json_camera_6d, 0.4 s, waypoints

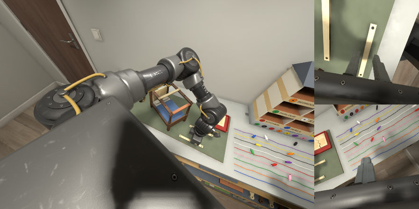R 538 264 349, 37 14 92, 76 53 -39, 0. L 224 216 688, 0 60 80, -47 70 -53, 30. Base. Head 46 53. Camera 1533, 0 -60 -80
{"right": {"position": [0.538, 0.264, 0.349], "rotation": [0.537, -0.839, -0.088, 0.758, 0.525, -0.386], "gripper": 0.000}, "left": {"position": [0.224, 0.216, 0.688], "rotation": [0.880, 0.379, -0.286, -0.475, 0.703, -0.530], "gripper": 0.030}, "base": [0.000, 0.000, 0.000], "head": [0.804, 0.926]}

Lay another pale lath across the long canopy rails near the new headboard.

{"right": {"position": [0.538, 0.264, 0.350], "rotation": [0.537, -0.839, -0.088, 0.758, 0.525, -0.386], "gripper": 0.000}, "left": {"position": [0.223, 0.233, 0.711], "rotation": [0.880, 0.379, -0.285, -0.474, 0.703, -0.530], "gripper": 0.030}, "base": [0.000, 0.000, 0.000], "head": [0.804, 0.926]}
